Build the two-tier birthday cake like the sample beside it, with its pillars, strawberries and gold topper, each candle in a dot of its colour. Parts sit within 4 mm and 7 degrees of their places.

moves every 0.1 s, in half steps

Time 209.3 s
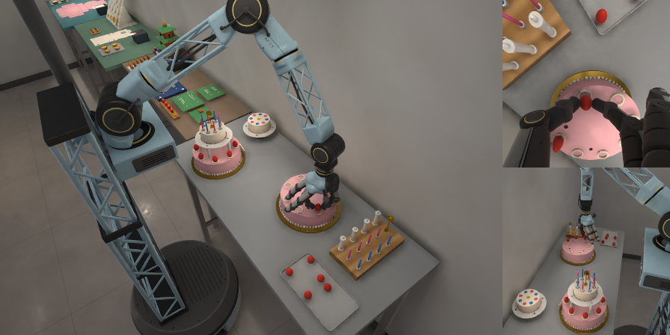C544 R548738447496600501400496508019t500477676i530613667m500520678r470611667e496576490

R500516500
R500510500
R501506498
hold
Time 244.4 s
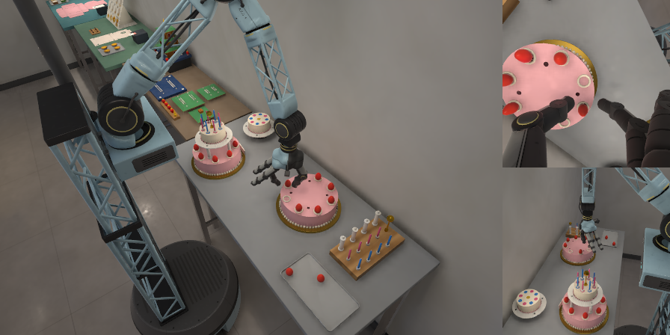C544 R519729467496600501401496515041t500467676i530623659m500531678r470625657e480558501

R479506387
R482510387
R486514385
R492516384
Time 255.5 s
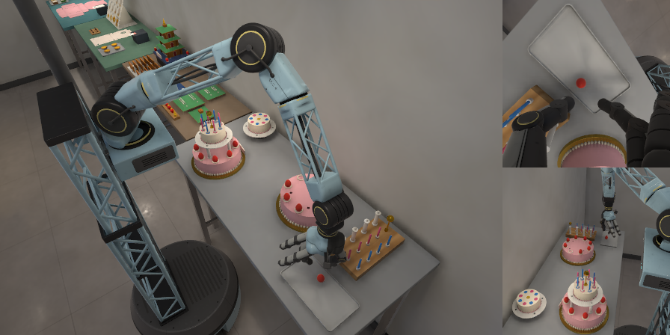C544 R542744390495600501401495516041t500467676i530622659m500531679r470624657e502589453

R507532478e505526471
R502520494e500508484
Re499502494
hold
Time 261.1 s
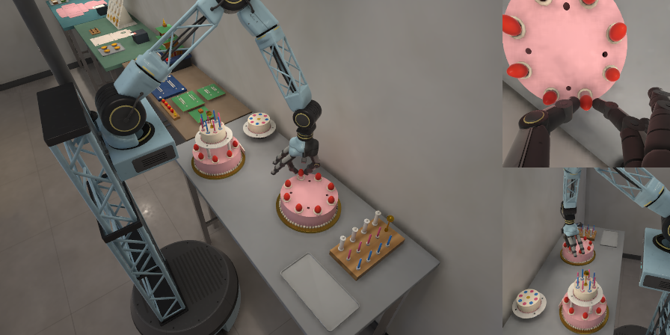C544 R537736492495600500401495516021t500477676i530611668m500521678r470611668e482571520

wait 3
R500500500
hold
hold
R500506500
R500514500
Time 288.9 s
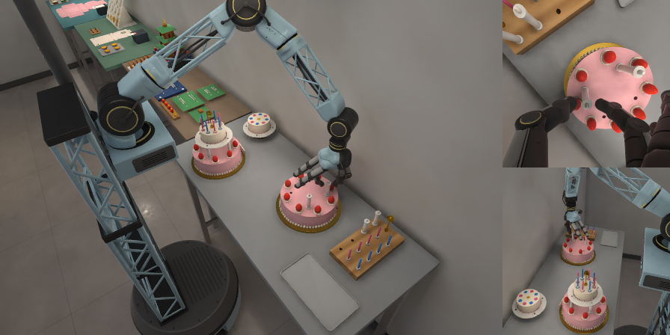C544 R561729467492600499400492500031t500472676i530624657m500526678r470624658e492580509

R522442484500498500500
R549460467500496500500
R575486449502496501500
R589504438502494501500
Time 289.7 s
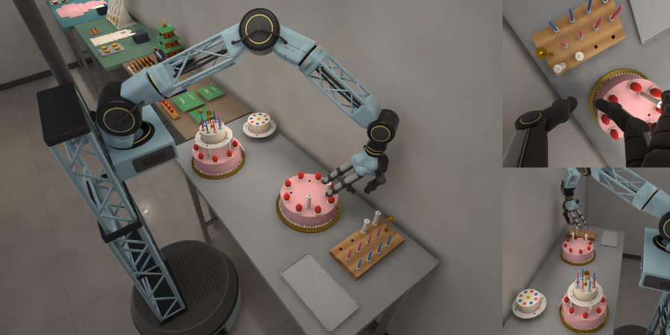C544 R588723449491600499401491493031t500472676i530624657m500526678r470625657e504595492

R583532443500494497500
R566534455500496497500
R545534472
R524528486
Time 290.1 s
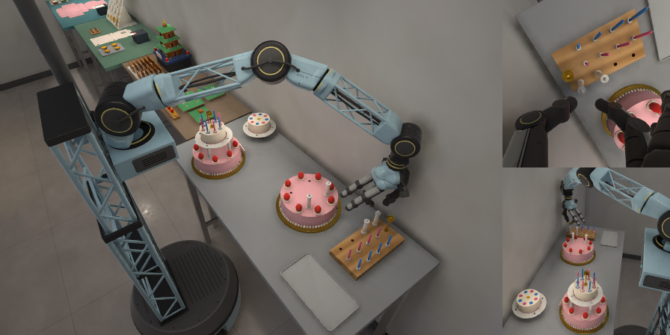C544 R602729440491600499401491490031t500472676i530624657m500526678r470625657e510613480

R507518495
R500506500
hold
hold
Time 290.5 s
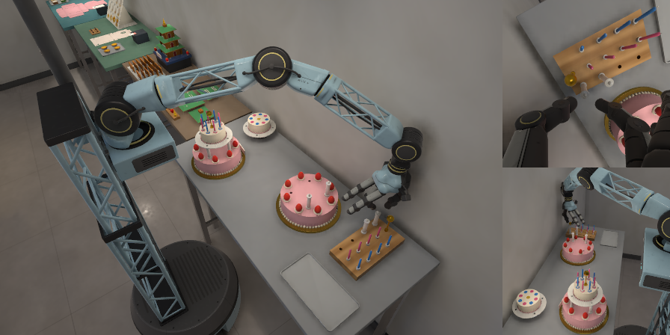C544 R602731439492600499401492490031t500472676i530624657m500526678r470625657e510615479

R500502500500498500500
hold
hold
hold
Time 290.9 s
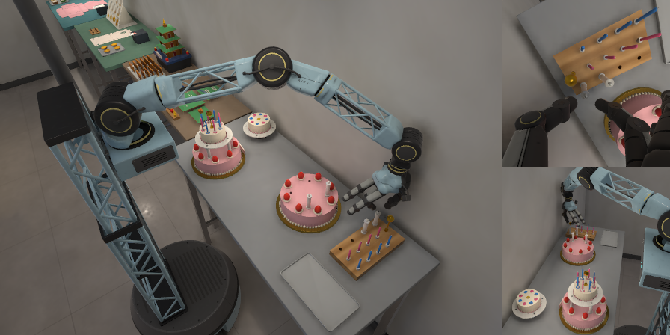C544 R603732439492600499401491489031t500472676i530624657m500526678r470625657e510615479

R500512500
R500526500
R500542500
R500548500
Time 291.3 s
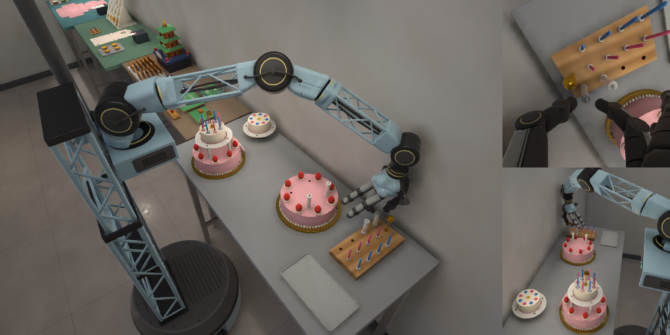C544 R603738439491600499401491489031t500472676i530624657m500526678r470625657e511619479

R500546500
R500538500
R500524500
R500514500
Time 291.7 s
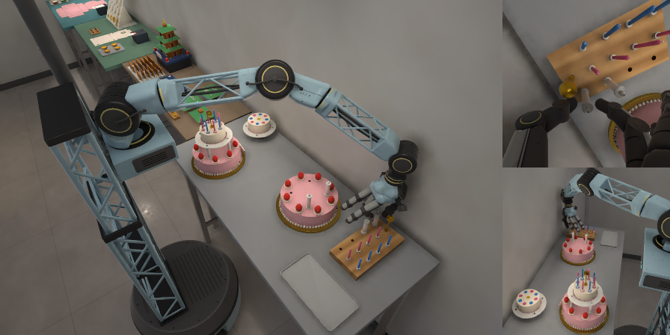C544 R603745439491600499401491489031t500472676i530624657m500526678r470625657e512624478

hold
R500502500
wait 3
Rt500503500m500498500
Rt500505500m500496500
hold
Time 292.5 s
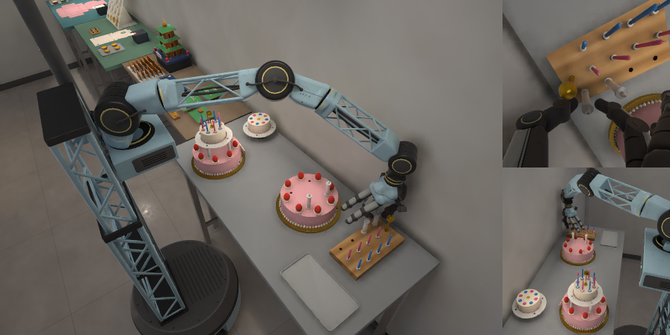C544 R603745439492600499401491489029t500473676i530624657m500525678r470625657e512625478

Rt500505500m500496500
Rt500505500m500496500
Rm500496500
Rt500504500m500496500
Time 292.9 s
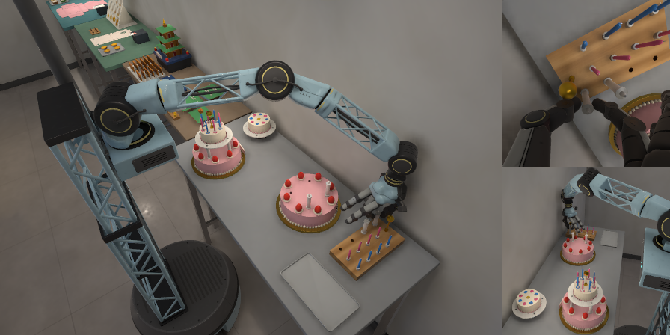C544 R603745439492600499401492489017t500479676i530624657m500520678r470625657e512625478

Rt500504500m500496500
Rt500504500m500496500
Rt500501500m500499500
Rt500504498i500498502m500494497r500497502
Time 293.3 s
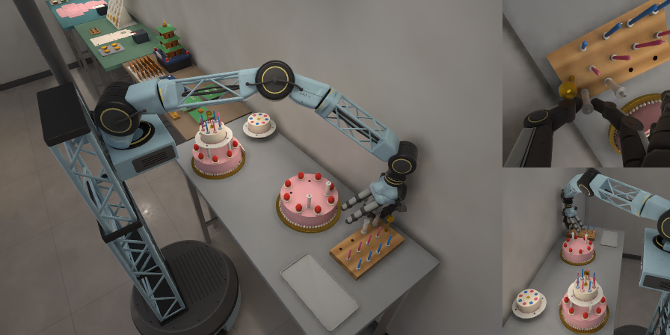C544 R603745439492600499401492489013t500482676i530624657m500518678r470625657e512625478

Rt500508497i500495505m500487495r500493506
Rt500510495i500493506m500483493r500493506
Rt500510496i500492506m500484494r500492506
R499490502t500511496i500492506r500492506
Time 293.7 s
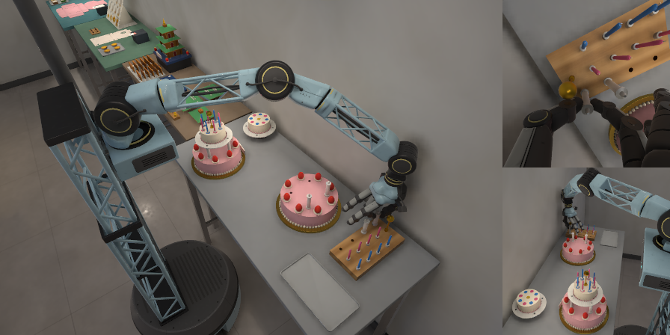C544 R603745439492600499401491489010t500483675i530616664m500516677r470616664e512625478

R500474500t500510496i500492506m500484494r500492506
R495450506i500492505r500492505e493452505
R488428516i500492505r500492505e489432517
R474418536i500492505r500492505
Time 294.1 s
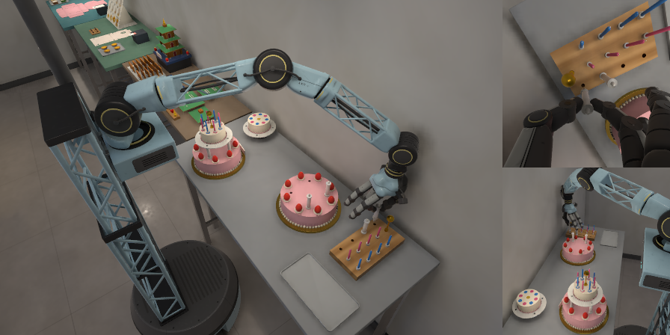C544 R601734441492600499401492489010t500483675i530606670m500516677r470606671e511616480

R456422557i500492505r500492505
R440434577i500493504r500493504
R430444583
R425454583
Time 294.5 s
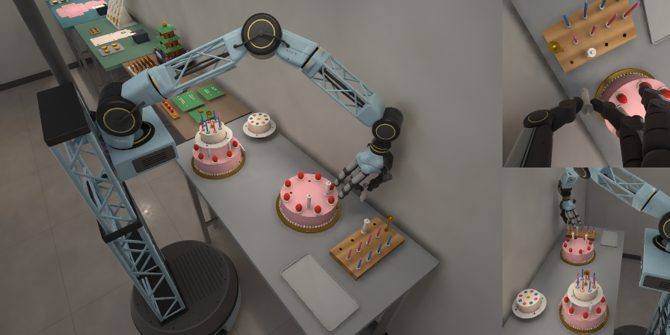C544 R589722456493600499401493489010t500483675i530599675m500516677r470599675e504597494

R422460581
R416466579i500498501r500499500e448420563
R411470575
R408478573r500498500
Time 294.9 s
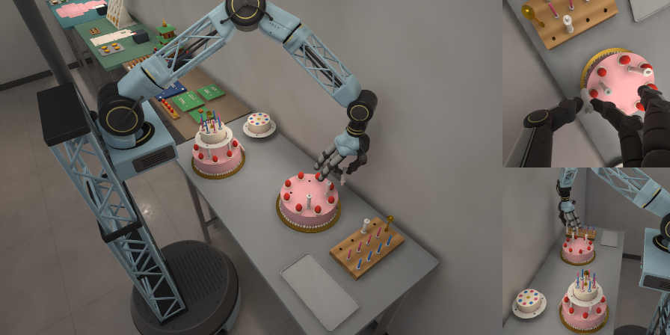C544 R572715471493600499401493490010t500483675i530598676m500516677r470597675e493580507

R405486570r500497501
R403496566
R399508561
R411526549
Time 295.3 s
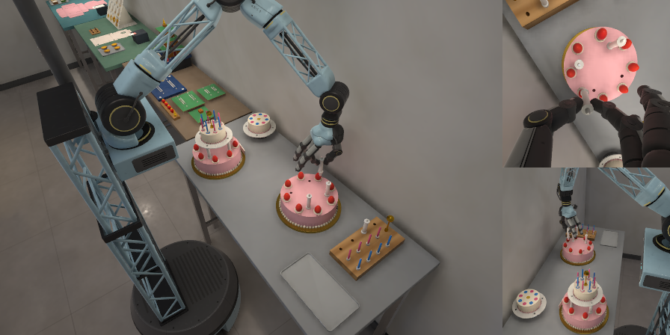C544 R555715482493600499401493490010t500483675i530597676m500516677r470595676e481568518

R434544535e486492517
R462546519
R485538506
R496522502
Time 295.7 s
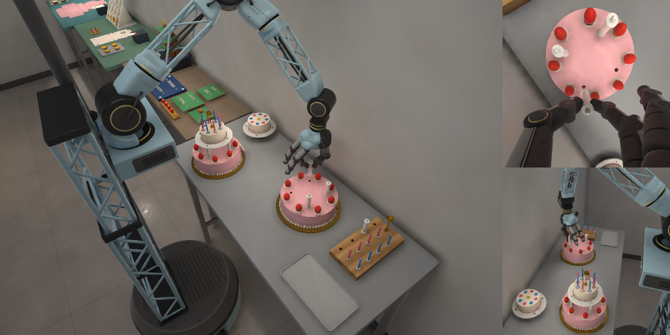C544 R546723487492600499401492490010t500483675i530597676m500516677r470594676e480568520

hold
hold
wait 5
R500502500
R500506500496500499500
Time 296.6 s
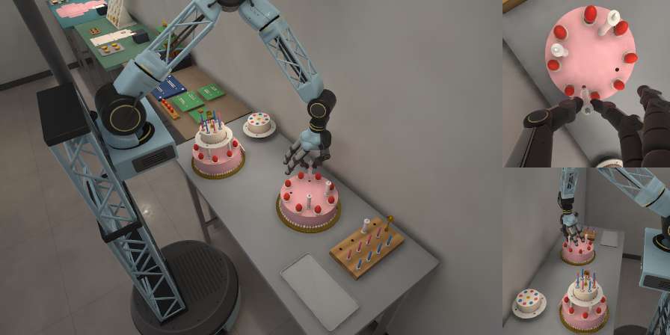C544 R546724488492600499401492490010t500483675i530597676m500516677r470594676e481569520

R500510500
R500512500496500499500
R500512497
R498512499
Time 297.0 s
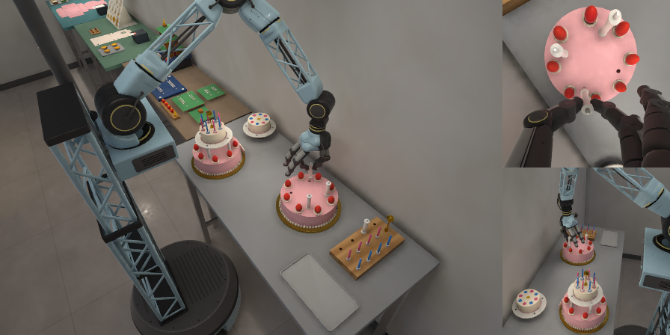C544 R546726487492600496401492490010t500483675i530597676m500516677r470594676e481571522

R499512502
R499512502
R500512500
R500512497
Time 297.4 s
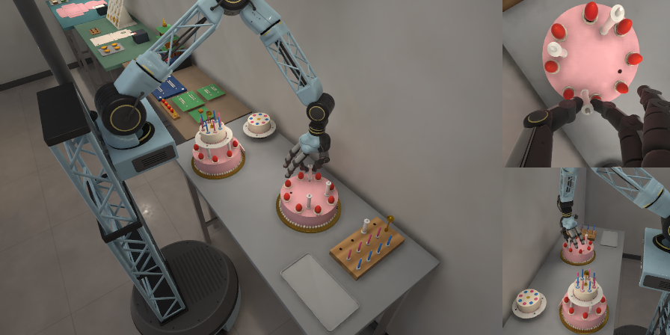C544 R546729488492600496401492490010t500483675i530597676m500516677r470594676e482573523

R501510498
R500510500
R500510500
R500512500
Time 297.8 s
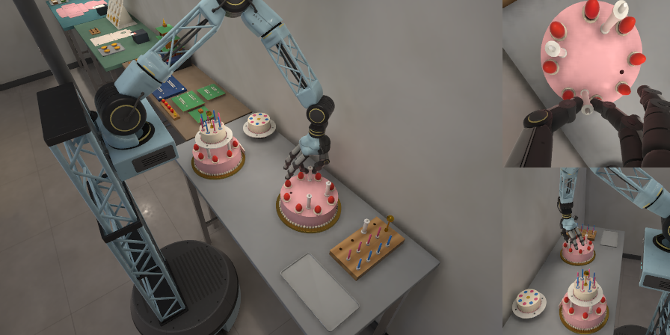C544 R546731487492600496401492490010t500483675i530597676m500516677r470594676e483574522

R500508500
R500504500
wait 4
Rt500506498m500491497
Rt500501500m500499500
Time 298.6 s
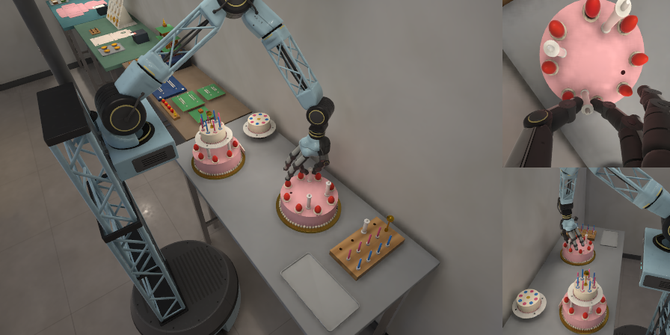C544 R546732487492600496401492490010t500483675i530597676m500516677r470594676e484575522

Rt500499500m500501500
hold
Rt500499499m500500499
Rt500499500m500500499
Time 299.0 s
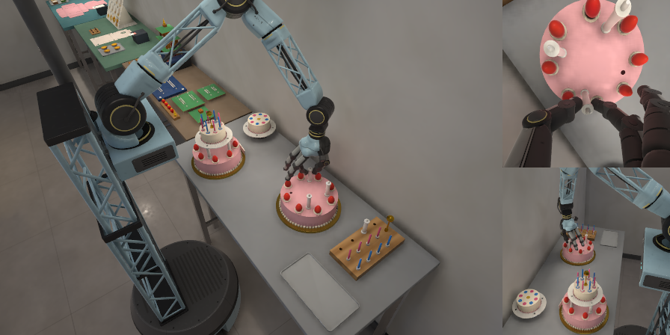C544 R546732487492600496401492490014t500481675i530597676m500518677r470594676e484575522

Rt500495500m500504500
Rt500490500i500513492m500509500r500514492
Ri500520488r500520489
Rt500494500i500520487m500504500r500520488
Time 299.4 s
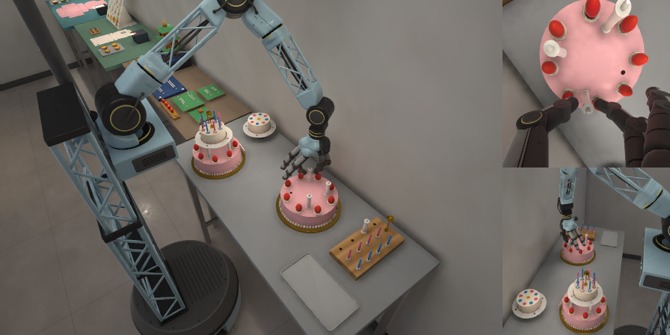C544 R546732487492600496401492490030t500473675i530613667m500526677r470610668e484575522

Ri500514490m500501501r500517488
Rr500511491
Ri500505496r500507494
Ri500505496r500504497
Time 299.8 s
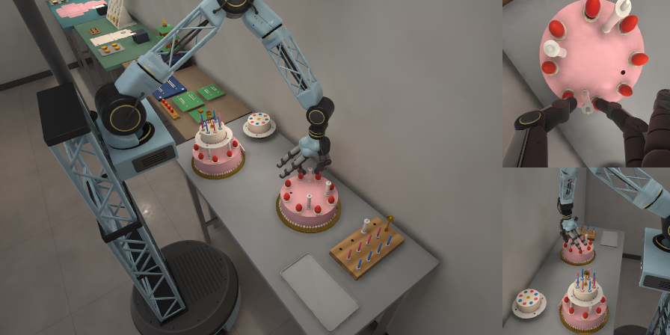C544 R546732487492600496401492490031t500472675i530622660m500526678r470623658e484575522

hold
Ri500502498
R500492500i500502498
R500478500
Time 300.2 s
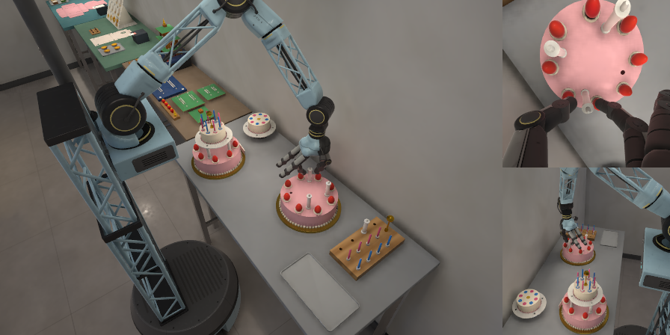C544 R546732487492600496401492490031t500472675i530622659m500526678r470625657e483575523

R501460498i500503497
R501440496
R514438483500498500500
R534450456500494500500i500504496
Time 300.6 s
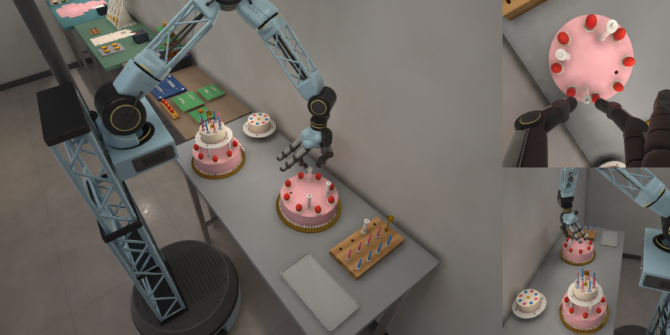C544 R547720485493600496401492489031t500472675i530622659m500526678r470625657e480568522

R554472431502490501500e528506451
R567490415502490501500e544520438
R570500410502490501500e549532434
R570504410502488501500
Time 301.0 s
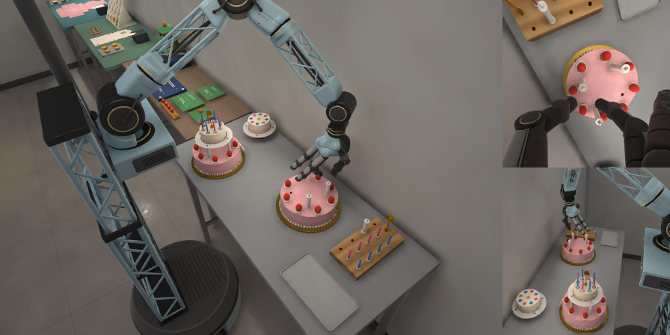C544 R560718469492600497402491482031t500472675i530622659m500526678r470625657e487572511

R569508412501488498500
R570512410501488498500
R569516412501488498500
R569520412501490498500e547568446
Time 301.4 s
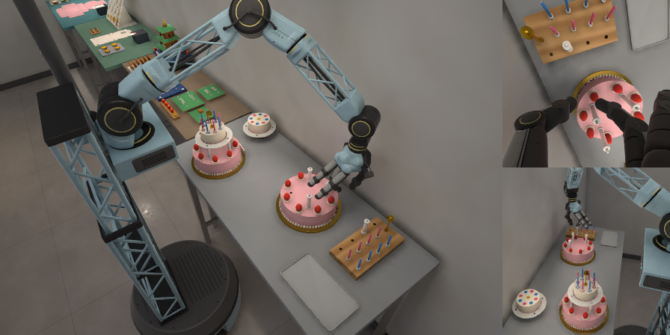C544 R574721451491600497404491473031t500471675i530622659m500526678r470625657e497582498

R568524413501490498500e543572448
R567530415501488498500
R562532421501490498500
R548538436501492498500
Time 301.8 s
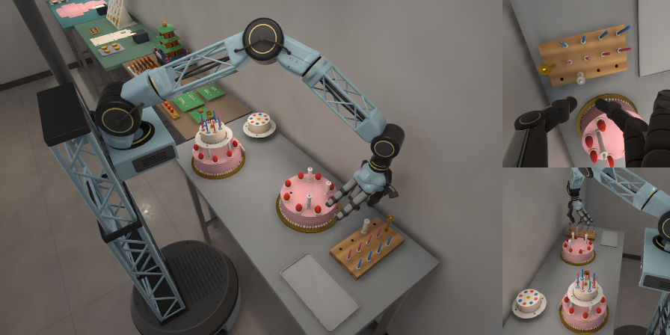C544 R587727434491600497406491466031t500471675i530622659m500526678r470625657e505597486

R532536459
R515528484
R505516497
R500508500
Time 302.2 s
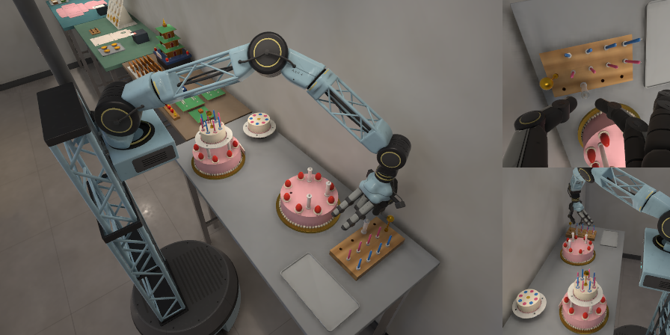C544 R590732430492600497407491465031t500471675i530622659m500526678r470625657e508605481

hold
hold
R499500502
hold
hold
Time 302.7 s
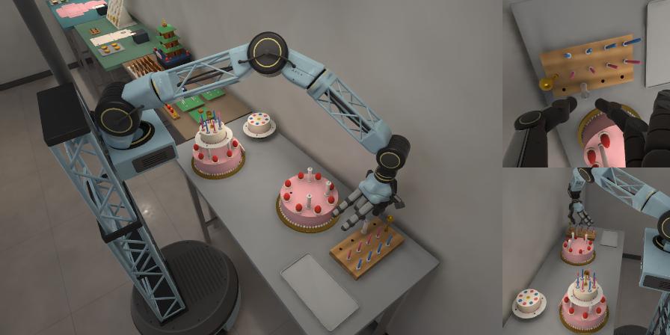C544 R590732430492600497407492465031t500471675i530622659m500526678r470625657e508605481

hold
R499512502
R499526502
R499542502
R502546501
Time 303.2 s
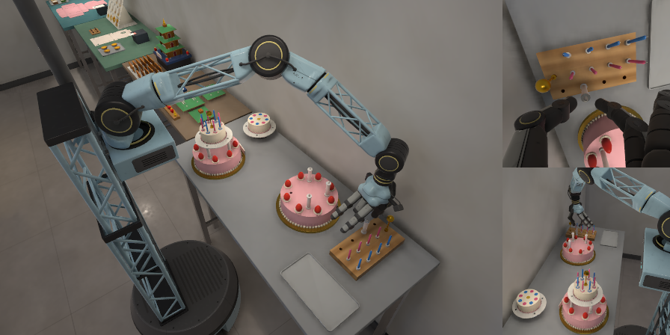C544 R590736431492600497407491465031t500471675i530622659m500526678r470625657e509608481

R500544500
R500534500
R500522500
R499514502
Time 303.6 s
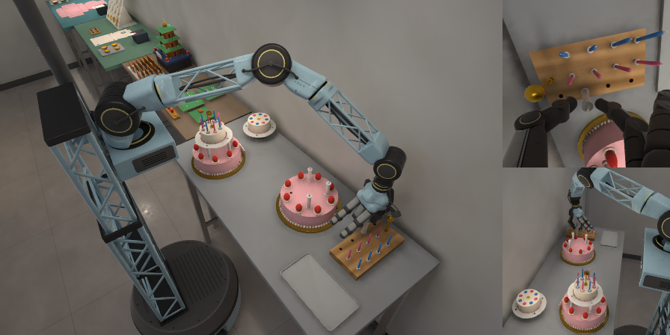C544 R590743431492600497407491465031t500471675i530622659m500526678r470625657e510613480

hold
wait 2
R500500500
hold
hold
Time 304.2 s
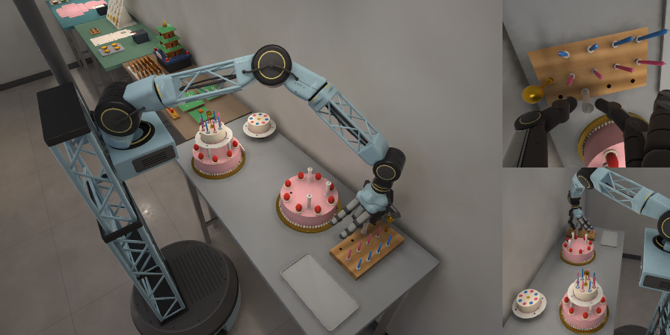C544 R590745431492600497407492465031t500471675i530622659m500526678r470625657e510614480

hold
Rt500501501i500503498m500498500
Rt500504501m500494500
hold
Rt500506500m500494500
